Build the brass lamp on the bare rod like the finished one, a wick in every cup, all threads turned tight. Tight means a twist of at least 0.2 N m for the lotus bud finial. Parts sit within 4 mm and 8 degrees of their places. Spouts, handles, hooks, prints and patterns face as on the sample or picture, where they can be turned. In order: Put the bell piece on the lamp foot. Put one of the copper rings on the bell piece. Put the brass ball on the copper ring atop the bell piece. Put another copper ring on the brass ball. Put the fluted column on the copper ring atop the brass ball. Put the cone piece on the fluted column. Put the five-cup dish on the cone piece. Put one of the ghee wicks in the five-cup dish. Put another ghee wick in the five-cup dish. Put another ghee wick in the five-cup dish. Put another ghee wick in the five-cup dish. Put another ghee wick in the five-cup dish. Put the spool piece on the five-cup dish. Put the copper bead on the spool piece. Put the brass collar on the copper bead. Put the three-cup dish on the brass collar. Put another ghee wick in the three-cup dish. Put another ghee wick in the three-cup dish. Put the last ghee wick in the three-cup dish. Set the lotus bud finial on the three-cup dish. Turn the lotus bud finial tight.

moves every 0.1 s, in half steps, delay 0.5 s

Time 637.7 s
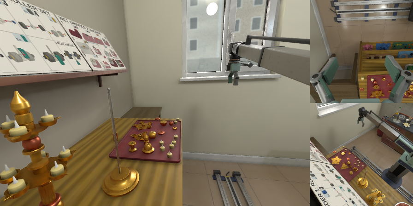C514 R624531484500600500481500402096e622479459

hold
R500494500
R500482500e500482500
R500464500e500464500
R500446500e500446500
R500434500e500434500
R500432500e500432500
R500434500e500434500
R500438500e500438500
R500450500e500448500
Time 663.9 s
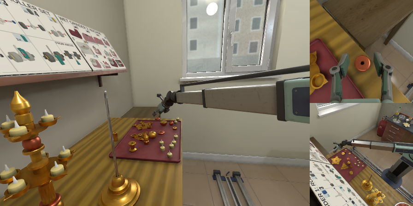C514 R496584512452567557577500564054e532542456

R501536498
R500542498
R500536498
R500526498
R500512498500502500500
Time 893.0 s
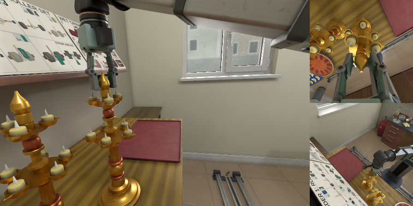C514 R462504345500600500568500573037e482456333

R500500502500644500500
R500500502500648500500
R500500502500648500500
R500500500500650500500
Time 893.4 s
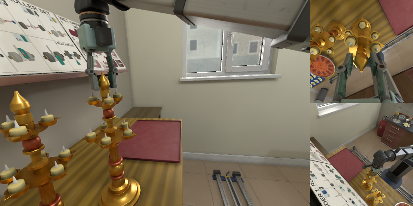C514 R462504345500600500581500558028e482456333

R502500500500644500500
R502500500502618500500
R502500501502588500500
R502500501502566500500
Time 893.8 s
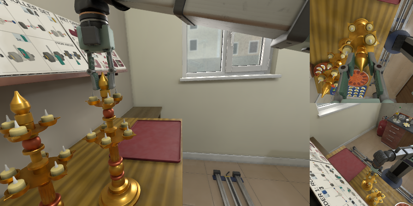C514 R462504345500600500598500482028e482456333

R502500501500556500500
R502500501500552500500
R502500500500556500500
R502500500500580500500
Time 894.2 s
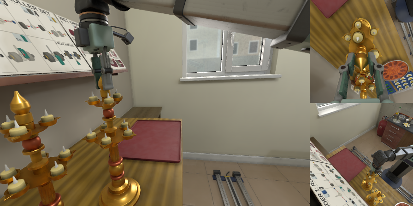C514 R462504345500600500564500423028e482456333

R502500500500610500500
R502500500502632500500
R502500501502644500500
R502500501502648500500
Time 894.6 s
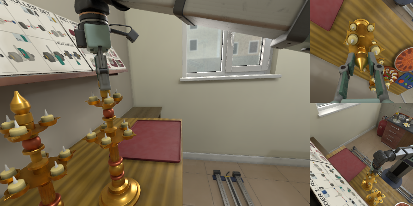C514 R462504345500600500537500407028e482456333

R502500500502644500500
R502500500502618500500
R502500500502588500500
R502500500500566498500
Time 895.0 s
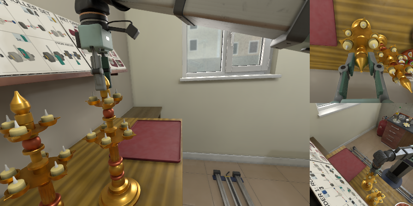C514 R462504345500600500473500404028e482456333

R502500500500556498500
R502500500500552498500
R502500500500554500500
R502500500502580500500
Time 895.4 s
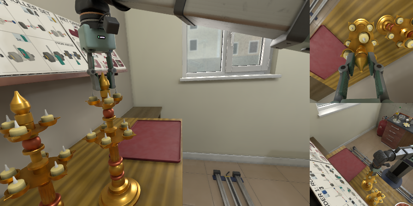C514 R462504345499600500418500443028e482456333

R502500500502610500500
R502500500501634498500
R502500500500644498500
R502500500500648500500
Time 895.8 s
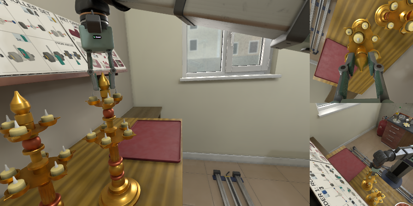C514 R462505345500600500404500471028e482456333

R500500500500648500500
R500500500500648500500
R500500500500650500500
R500500500500650500500
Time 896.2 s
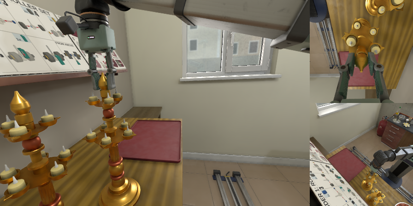C514 R462505345500600500407500536028e482456333

R500500500500642500500
R500500500500604500500
hold
hold
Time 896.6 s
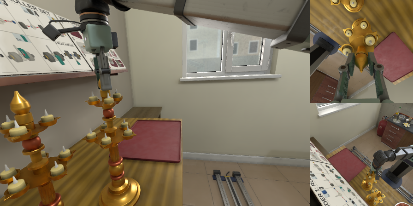C514 R462505345500600500463500593028e482456333

hold
hold
hold
R500500500500454500510
